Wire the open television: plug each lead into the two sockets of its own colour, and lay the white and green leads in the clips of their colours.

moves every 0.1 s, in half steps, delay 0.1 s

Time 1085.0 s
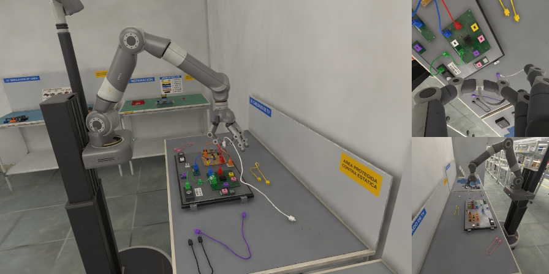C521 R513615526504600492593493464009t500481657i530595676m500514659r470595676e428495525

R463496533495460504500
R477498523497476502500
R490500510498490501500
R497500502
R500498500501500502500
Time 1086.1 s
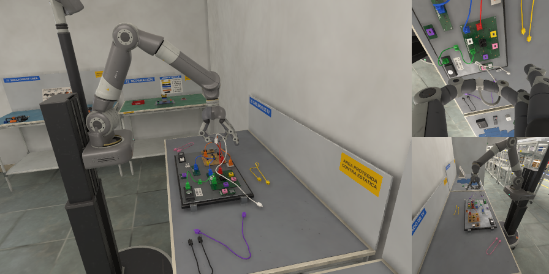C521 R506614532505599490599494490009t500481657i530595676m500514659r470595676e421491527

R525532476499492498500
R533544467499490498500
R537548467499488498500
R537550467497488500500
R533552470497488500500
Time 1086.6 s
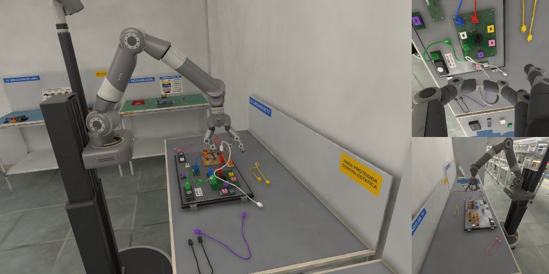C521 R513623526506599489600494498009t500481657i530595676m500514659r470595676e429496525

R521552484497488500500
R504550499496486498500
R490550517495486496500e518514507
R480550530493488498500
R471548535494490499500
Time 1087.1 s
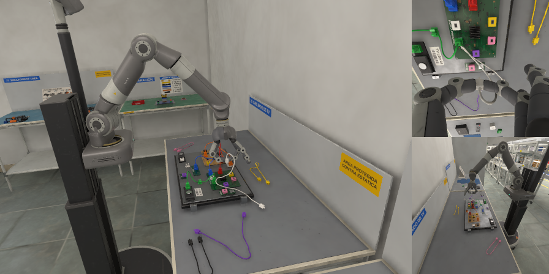C521 R517638524507599487599494510009t500481657i530595676m500514659r470595676e439503524

R466544538496492501500
R463538541496496501500
R463534543497498502500
R460532543496498505500
R461532542
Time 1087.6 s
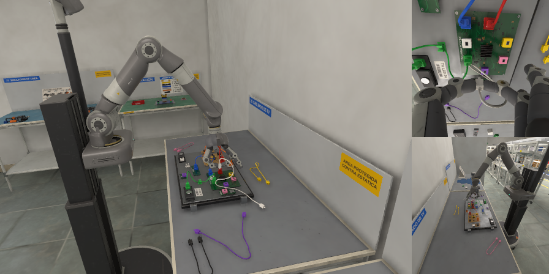C521 R508649534507598483598495517009t500481657i530595676m500514659r470595676e441505532

R468534537497500502500
R476536528
R486538521
R492538516501500502500
R497528510
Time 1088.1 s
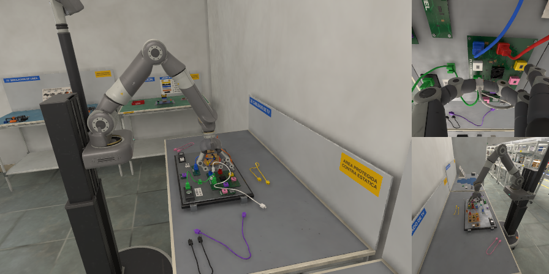C521 R500659543505598480599498517009t500481657i530595676m500514659r470595676e445509541

R499518506
hold
hold
hold
hold
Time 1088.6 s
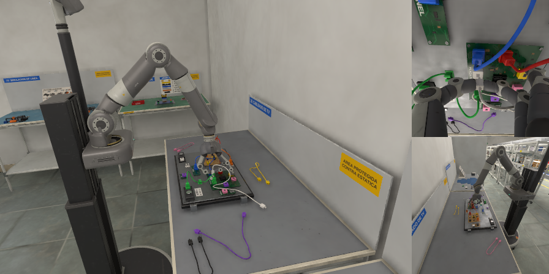C521 R500664545505598481599499517009t500481657i530595676m500514659r470595676e447512542

Rt500522486i500508496r500508496
Ri500521487r500520488
Ri500521487r500521487
Ri500520486r500520486
Ri500514489r500514490
Ri500510492r500510492
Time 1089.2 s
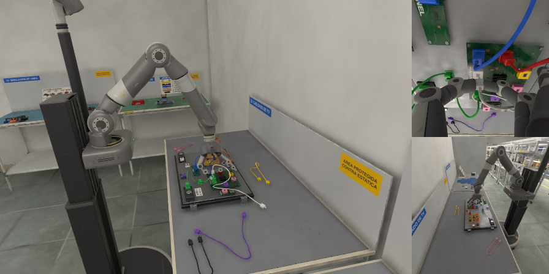C521 R500664545505598481599499517009t500481657i530616664m500514659r470616664e447512542

hold
hold
hold
R496506501
R493510500500498500500
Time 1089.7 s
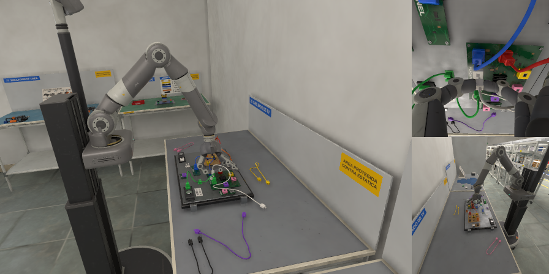C521 R500664545505598481599499517009t500481657i530626655m500514659r470622659e447512542

R496508501
R500506500
R500506497
R500506497
R500506497
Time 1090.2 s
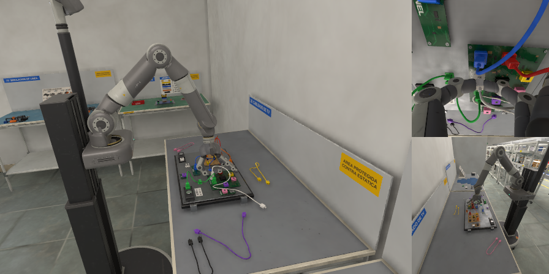C521 R499666545505598481598499518009t500481657i530626655m500514659r470622659e448513543

R500506497
R500510497
R500512497
hold
hold
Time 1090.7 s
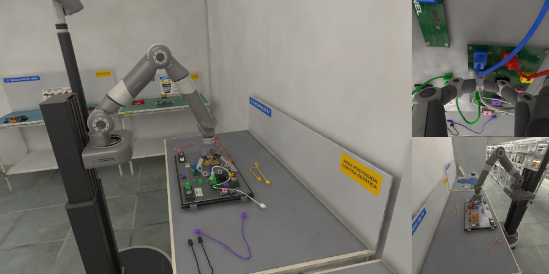C521 R499667545505598481598498518009t500481657i530626655m500514659r470622659e448513543

R500520497
R500528497
R500524497
hold
hold
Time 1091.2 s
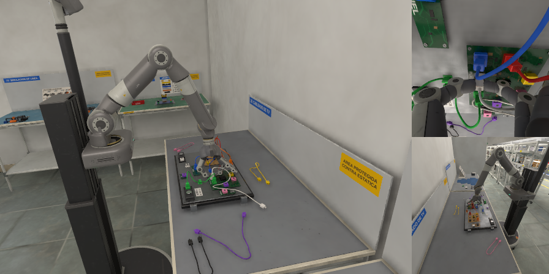C521 R499668545505598481598498518010t500481656i530626655m500514659r470622659e449514544

R500512497
R500508497
R499502498500500500500
R500498500
hold
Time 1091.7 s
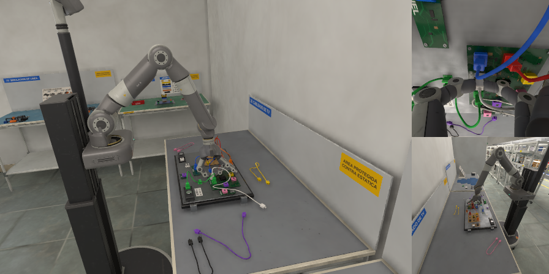C521 R499668545506598481598498518009t500481657i530626655m500514659r470622659e449514544

hold
Rt500517490m500473482
Rt500506497m500489495r500501499
Rt500499500m500500501r500501500
Rt500498500m500502500
Rt500497500m500503500r500501499
Rt500496499m500504499r500500501
Rt500493501i500499501m500508500r500502499
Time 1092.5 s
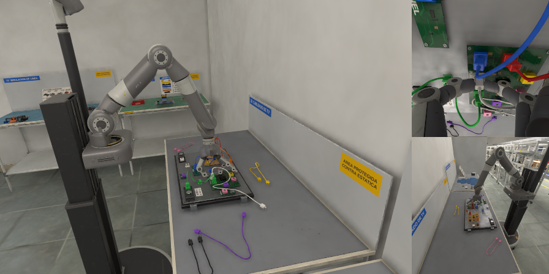C521 R499668545506598481598498518014t500479657i530626655m500516660r470622659e449514544

Rt500495500
Rt500498501m500504501r500502498
Rt500501500i500499501
hold
Rr500501499
hold
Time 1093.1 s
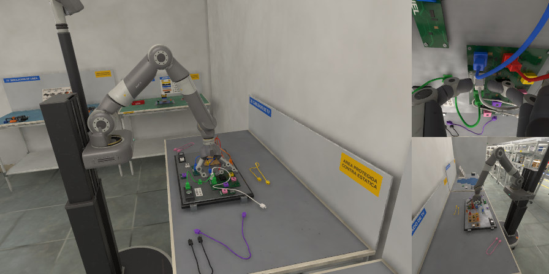C521 R499668545505598481598498518025t500475657i530625657m500523660r470624657e449514544

hold
R497488510
R494472519
R495454526
R496438528500502500500
R497420522500504500500
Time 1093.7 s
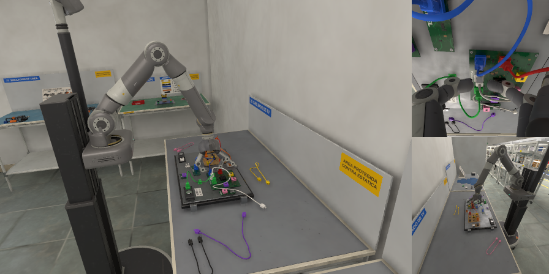C521 R498660549506598481598498518025t500475657i530625657m500523660r470625657e445510544

R499402516500506500500
R501390504501510502500
R508392494501514502500
R520410480501526502500
R533434467503538500500e492490476
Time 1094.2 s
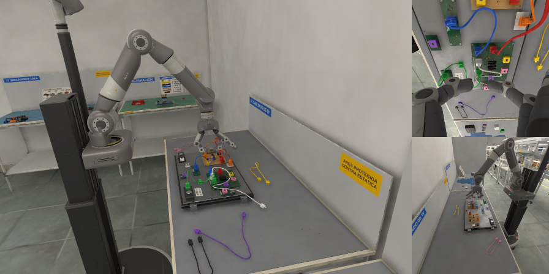C521 R499633551504598482600497508025t500475657i530625657m500523660r470625657e430497540

R548462451504552499500
R557486439506564501500
R562498436504570499500
R563500434505570496500
R562500433504570495500
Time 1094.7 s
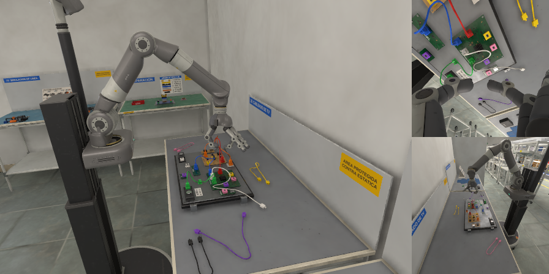C521 R513625536496599486588497452025t500475657i530625657m500523660r470625657e434499534

R562500433504570495500
R563500434502570493500
R562500433502570493500
R560500434502570493500
R562500433500570493500
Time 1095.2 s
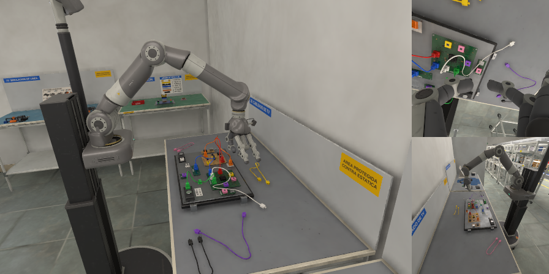C521 R530625518493600493537496407025t500475657i530625657m500523660r470625657e446509530

R562500436500570493500
R560502437500570493500
R558506438497568492500
R555516441495562494500
R545538453496552495500
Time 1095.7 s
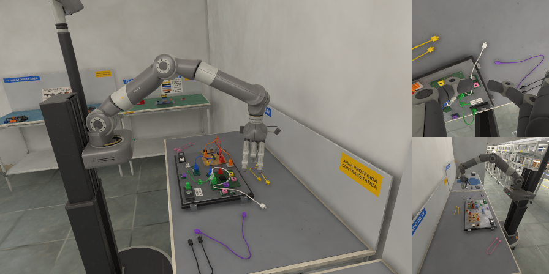C521 R547626500495600496471495405025t500475657i530625657m500523660r470625657e458523525

R531564469498540497500
R518592481498524497500
R508612491499514496500
R503620498499510496500e522552489
R502618499499508498500
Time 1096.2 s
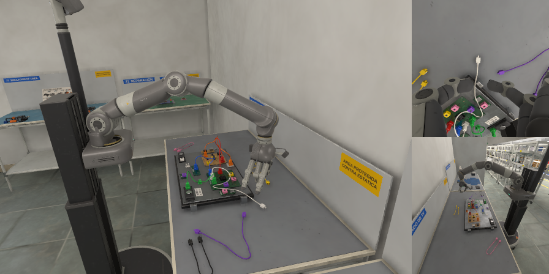C521 R553649493496600496444494417025t500475657i530625657m500523660r470625657e468541522

R502606499499506498500
R501588502499504498500
R500556500
R498530501500500497500
R500512500
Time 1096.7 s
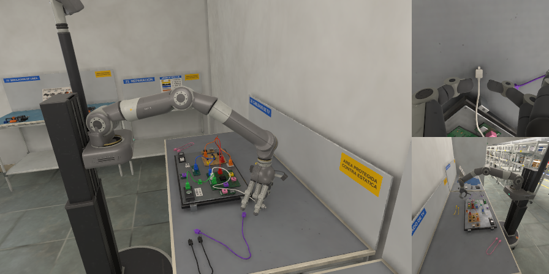C521 R554673493496600495440494420025t500475657i530625657m500523660r470625657e473557520

hold
R500500500
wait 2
R500508500
R500518500500498500500
R500526500
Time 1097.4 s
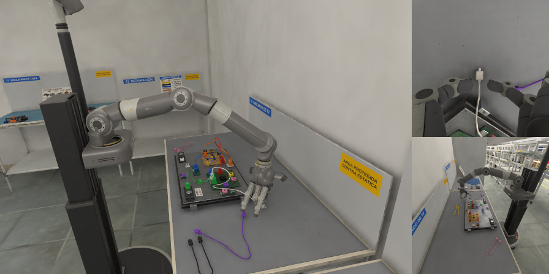C521 R554674493497600495440494420025t500475657i530625657m500523660r470625657e473558520

R502528499
R500526500
R500518500
R500510500
hold
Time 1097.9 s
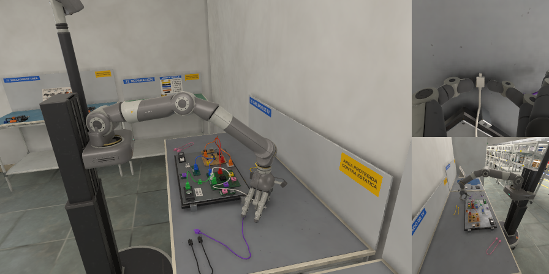C521 R554681493496600495441494420025t500475657i530625657m500523660r470625657e474563520

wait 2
Rt500505501m500495500
hold
Rt500504500m500495500
Rt500504500m500495500
Rm500495500
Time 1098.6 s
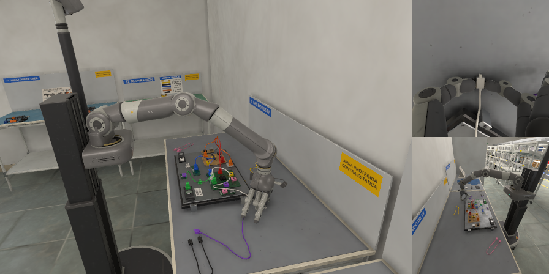C521 R554681493497600495441494420016t500479658i530625657m500518660r470625657e474563520

Rt500503500m500495500
Rt500500499m500497498r500499501
Rt500502497i500497503m500494496r500494505
Rt500504496i500492507m500491494r500493506
Ri500491508r500493506
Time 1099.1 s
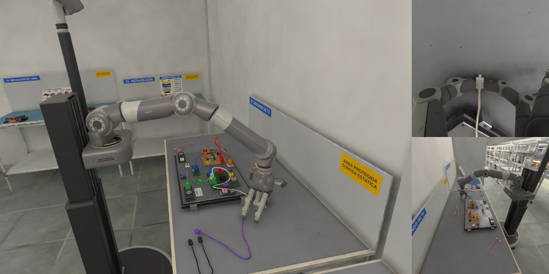C521 R554681493497600495441494420012t500480658i530624658m500515660r470622659e474563520

Rt500506498i500491507m500491496r500492506
Ri500491507r500492506
Ri500492505m500491496r500492506
Ri500493505m500490496r500492505
Rr500492505
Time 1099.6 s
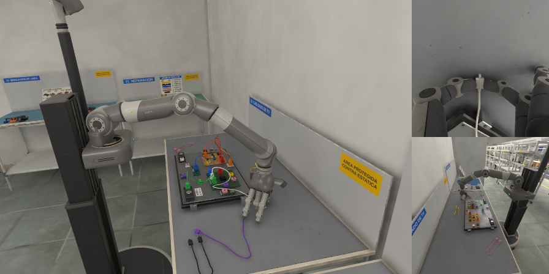C521 R554681493496600495441494420011t500481657i530610669m500515660r470613667e474563520

Ri500494503m500490495r500492505
Rt500506497i500498501r500492505
hold
Ri500496502m500490495r500492505
hold
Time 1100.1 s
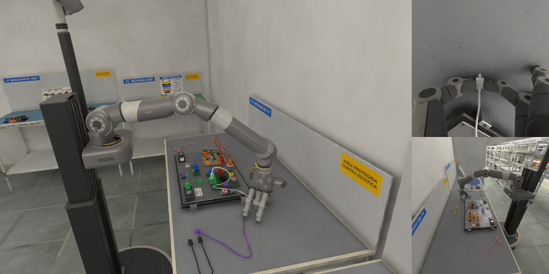C521 R554681493496600495441493420011t500481658i530606671m500515660r470608670e474563520

R500496500
R500488503i500495502
R499478508500500500500
R494468515498500501500i500496502r500496502
R491466527495498504500i500496502
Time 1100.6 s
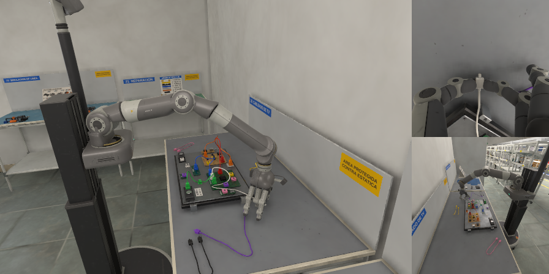C521 R553677494496600494441493420011t500481658i530598675m500515660r470602674e473561521

R487468540492498506500
R484478545490498507500i500497501r500498501
R484490542492498506500
R489502528494498505500
R495506514
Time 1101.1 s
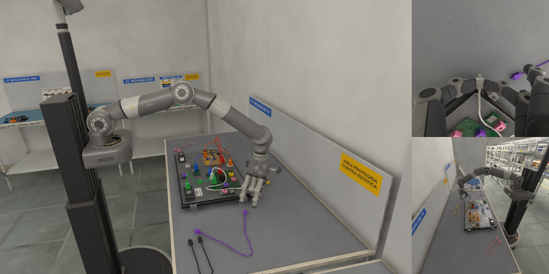C521 R550671504491599488443485419011t500481658i530594676m500515660r470599675e472554531

R499508506
hold
R498500501
hold
hold
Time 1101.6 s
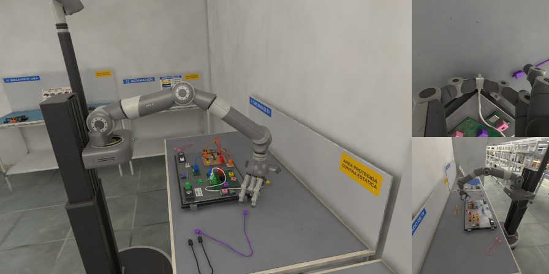C521 R549673505491599487443484419011t500481658i530594676m500515660r470599675e472555533

R500508500497500500500
R500522500492498496500
R501526502490498493500
R501522502487498492500
R498516501480496487500
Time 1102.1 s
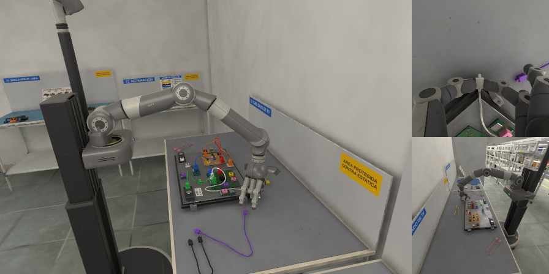C521 R550677505494598481443481420011t500481657i530594676m500515660r470599675e472556536

R498512501475492477500
R498506504474490469500
R498502504475490467500
R497504502475492467500
R498504504475490467500
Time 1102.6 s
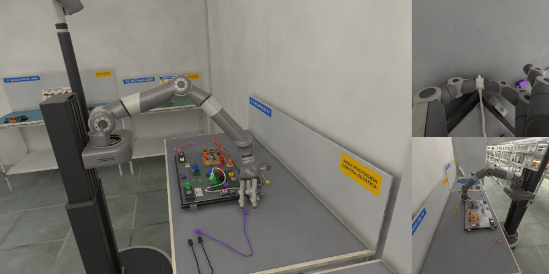C521 R550679505519590460444477420011t500481657i530594676m500515660r470599675e468551553

R498504504475490467500
R498504501473490465500
R500502503479492469500
R501500502485494476500
R501500502489496486500
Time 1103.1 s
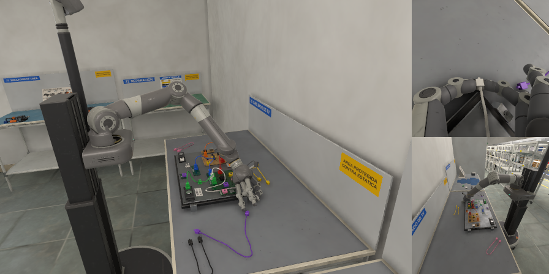C521 R550678505547570446444477421011t500481657i530594676m500515660r470599675e458563581

hold
hold
hold
R503486500t500508497i500503499m500485492r500500499
R508472497500500500500t500515493i500506497m500475484r500502498
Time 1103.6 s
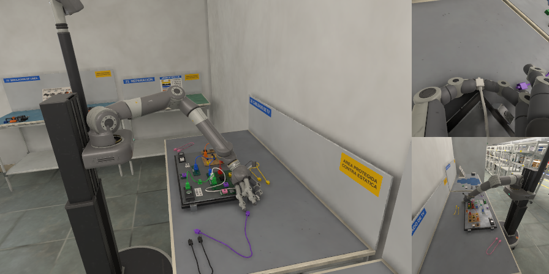C521 R550678505550567445444476421011t500481657i530594676m500515660r470599675e454569587

R518462487504500502500t500522486i500505498m500466473r500501499
R527456477505502504500i500501500m500466473r500499500
R540456470509502506500t500522486i500498501m500465474r500497502
R550460467513500508500i500496502r500496502
R560460460514500509500
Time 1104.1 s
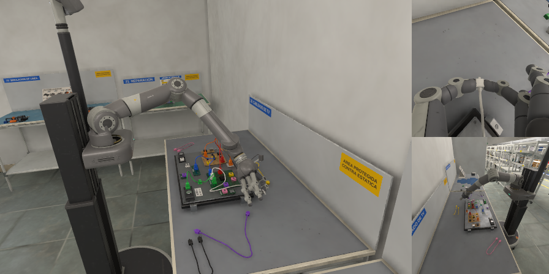C521 R558667500548571448444479420009t500482657i530598675m500514660r470598675e459557578

R562462456517500510500
R563462457517500510500e532462373
R560460460516500508500e523476382
R547452467514498509500
R533440477514496509500
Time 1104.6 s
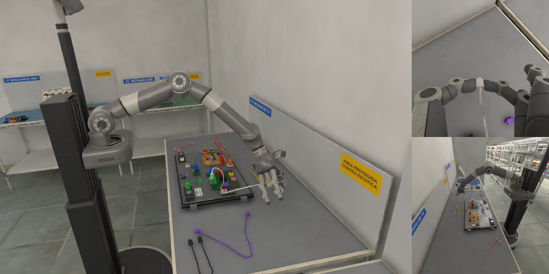C521 R574657489540582459445485418009t500482657i530596676m500514660r470596676e468546547

R512426493513492508500
R496414505510490507500
R481404514509490508500
R474400519507488510500
R473398521507488510500
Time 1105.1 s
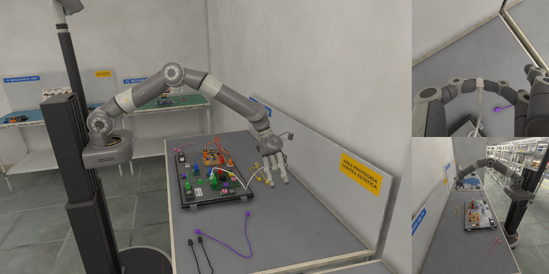C521 R575634489537588470453490412009t500482657i530596676m500514660r470596676e464533532

R473400523507488510500
R471400525507488510500
R468400524507486512500
R462406529507482512500
R453412533504476512500
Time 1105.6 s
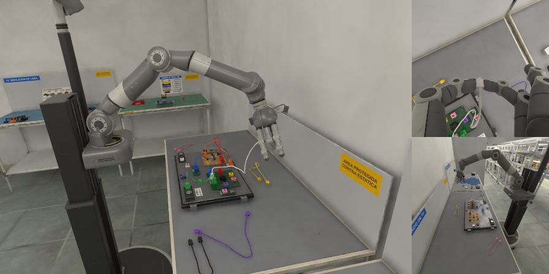C521 R566606496532593480466492406009t500482657i530596676m500514660r470596676e452516529

R440420543505470514500
R431426548504466515500
R426432551504462515500e440450490
R423434554502460516500e438452492
R421434552499460516500
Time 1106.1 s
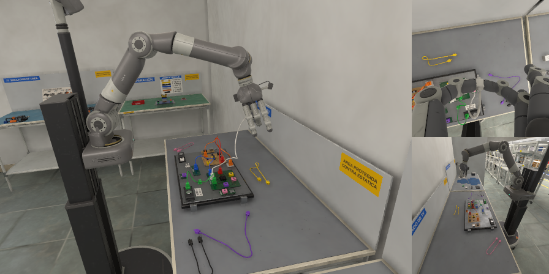C521 R548584509526596493498493400009t500482657i530596676m500514660r470596676e436501527

R421434555499460516500
R421436558499460516500
R421440558499458516500
R419448559496454515500
R417458563495450514500
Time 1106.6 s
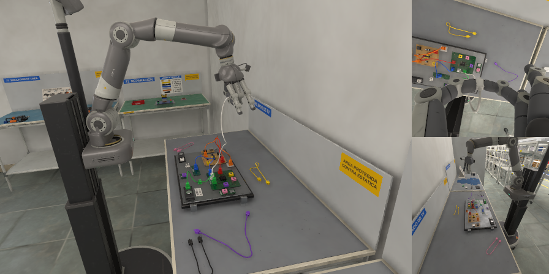C521 R526566524516599499538493408009t500482657i530596676m500514660r470596676e419490528

R412474566494446512500
R409484569496444511500
R406492571494442509500
R408496570493442508500
R417496566495446506500
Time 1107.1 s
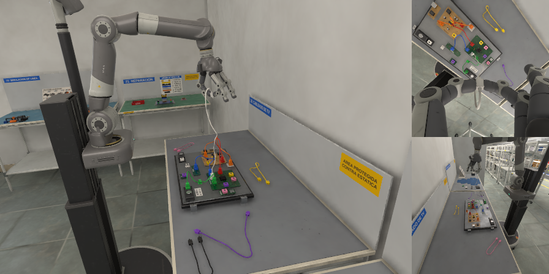C521 R502560543509600500580493441009t500482657i530596676m500514660r470596676e400484530

R429498556495454506500
R451500537496468505500
R470500523497480502500
R486500511498490501500
hold
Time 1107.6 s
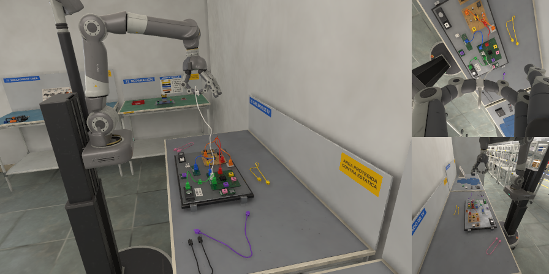C521 R487559554507600498595493470009t500482657i530596676m500514660r470596676e388482530

R501500502501500502500
hold
R500500500
hold
R486506508498496501500
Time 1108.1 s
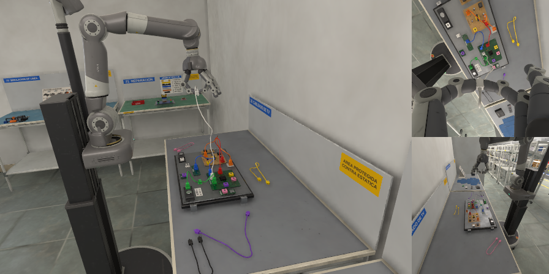C521 R487559554506600498595494471009t500482657i530596676m500514660r470596676e388482530

R462516526498488501500
R440524543497480502500
R424530552497474502500
R418536557497472502500
R418540557495472504500
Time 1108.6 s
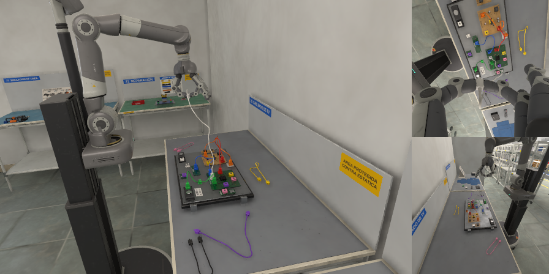C521 R473565564505600497599495487009t500482657i530596676m500514660r470596676e380481530

R418548557496474505500
R422556556496478505500
R429564552495482506500
R433574548495484506500
R437580546495486506500
